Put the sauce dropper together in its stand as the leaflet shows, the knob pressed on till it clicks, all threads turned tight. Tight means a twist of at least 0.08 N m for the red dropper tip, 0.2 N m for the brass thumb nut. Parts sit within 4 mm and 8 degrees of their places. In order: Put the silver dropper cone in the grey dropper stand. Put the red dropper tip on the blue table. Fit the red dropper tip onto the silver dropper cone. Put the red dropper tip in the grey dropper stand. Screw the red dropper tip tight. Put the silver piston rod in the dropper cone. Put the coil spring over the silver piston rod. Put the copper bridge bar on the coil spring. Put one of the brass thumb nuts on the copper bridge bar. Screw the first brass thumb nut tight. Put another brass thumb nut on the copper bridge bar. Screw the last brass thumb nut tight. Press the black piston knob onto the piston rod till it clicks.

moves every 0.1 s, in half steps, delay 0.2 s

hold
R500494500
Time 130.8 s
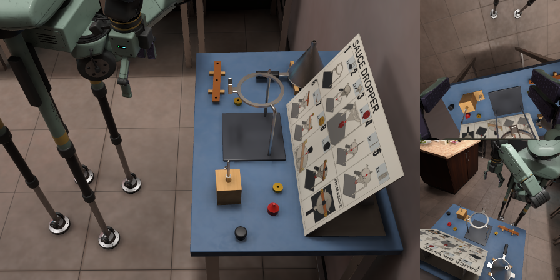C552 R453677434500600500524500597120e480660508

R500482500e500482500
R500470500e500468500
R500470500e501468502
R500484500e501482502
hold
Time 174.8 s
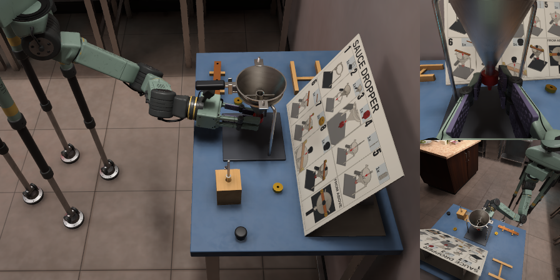C552 R522723441599511499499499400027e439763516

R502502493500440500500
R500502494498450501500
R498500494498466501500
R499500496500482500510
R497500499500494500507
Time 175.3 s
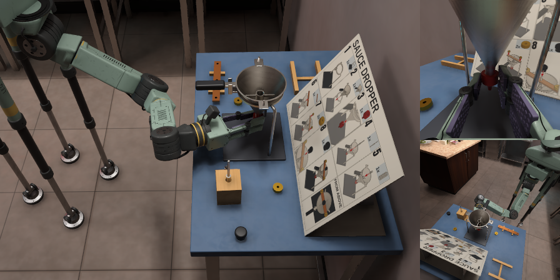C552 R522723439589511544545499411027e444752492

hold
hold
R503502501498506501506
R501502502500520500500
R500500506500540500512
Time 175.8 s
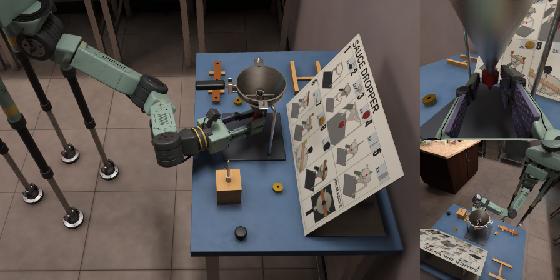C552 R522723439588511545546498411034e444751492

R501500508501558502500
R501500510500570500500
R501500508500574500500
R501500508500574500497
R501500508500572500500
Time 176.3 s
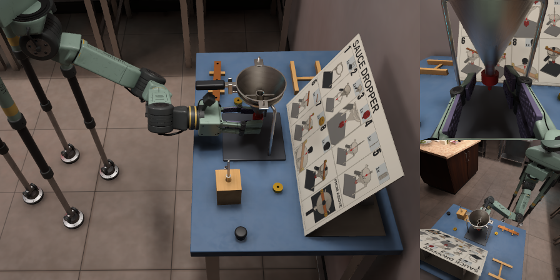C552 R522724441599512495495499400046e438764517

R500500506500570500492
R502498506498562501500
R503498508497550499497
R502500506498536501500e502450573
R503500503500522500500e507452557
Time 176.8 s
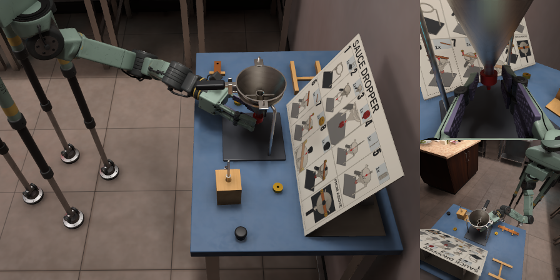C552 R522723443581511442442499419036e431763543

R503500503
hold
hold
hold
R500500500500500500484
hold
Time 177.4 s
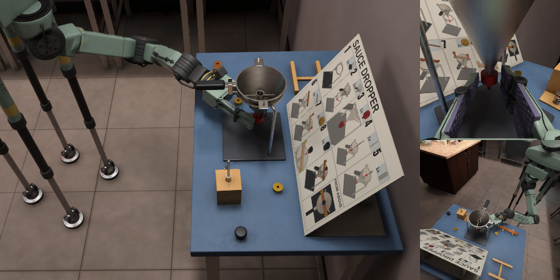C552 R522723443575511435434499425036e432757551

hold
hold
hold
hold
R499500498501498502492
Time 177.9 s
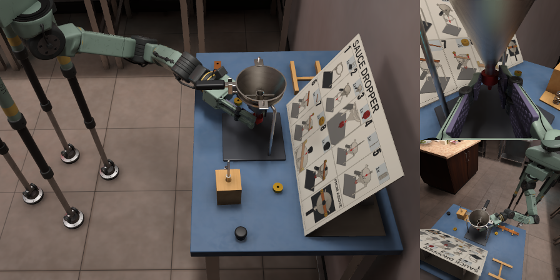C552 R522723443575511435434499425027e432757551

R499500498501492502500
R499500496500478500500
R498502494500460500500
R497502492500448500500
R497502492501442502500
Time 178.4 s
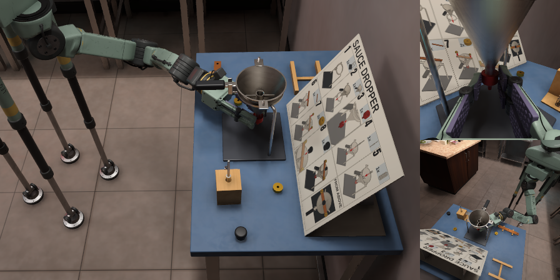C552 R522723443582512444444499417027e432763542

R497502492501440502500
R497502492501442502500
R499502492500440500500
R499502492498442501500
R501502491499444503500
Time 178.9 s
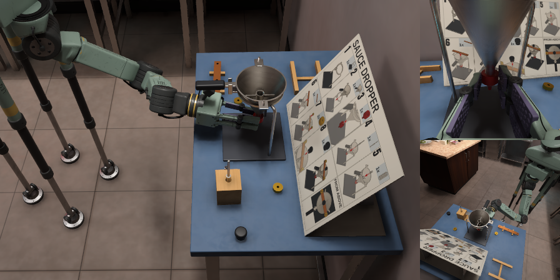C552 R522723441599512494494499400027e439763516

R501502491501442502500
R500502494500450500500
R498502494500466500500
R499500496500482500510
R497500499500494500507
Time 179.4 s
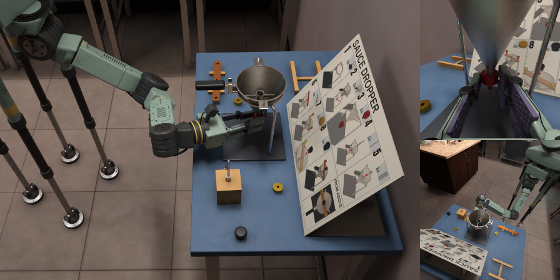C552 R522723439590511542543499410027e444751493

hold
R500502500
R503502501501506502505
R501502502501520502500
R500500506498540501511
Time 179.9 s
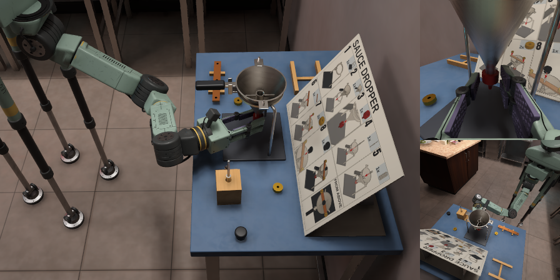C552 R522723439588511546547499412034e444751492

R501500508498558501500
R501500510500572500500
R501500510500576500500
R501500510500574500500
R501498508499572498500
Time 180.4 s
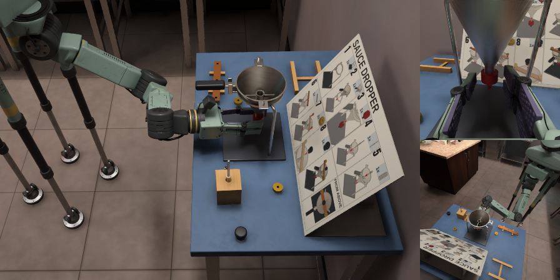C552 R522724441599512501501499400045e438764518

R500498506499568498493
R503498508498562501500
R503498508498550501491
R503498508500534500500e501448576
R503500503500520500500e506452555
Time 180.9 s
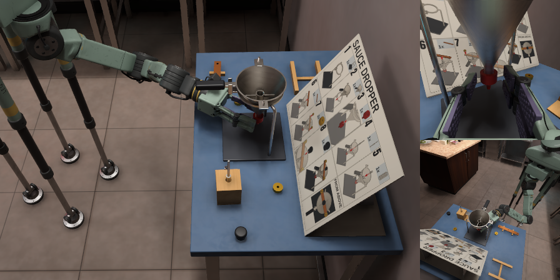C552 R522723443582512445444498417038e431763544

R503502503500510500500
hold
hold
hold
R500500500501500502484
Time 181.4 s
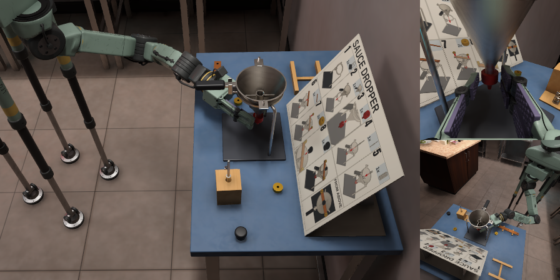C552 R522724443575511434434499425036e432756552

hold
R500500500500500500500
hold
hold
hold
